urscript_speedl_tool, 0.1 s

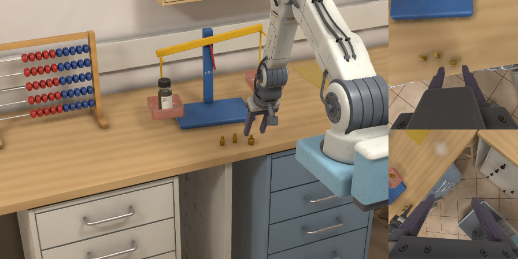R 586 554 1569, -8 93 36, 83 26 -49, 80. L 156 859 1625, -13 89 44, 96 0 29, 37. Camera 916, -1 46 89, 100 2 0

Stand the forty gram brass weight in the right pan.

speedl(in_tool([0.000, 0.000, 0.000, 0.00, 0.00, 0.00]), a=5) # right
rq_move(0) # right
speedl(in_tool([-0.003, 0.000, 0.019, 0.00, 0.00, 0.00]), a=5) # left
rq_move(136) # left
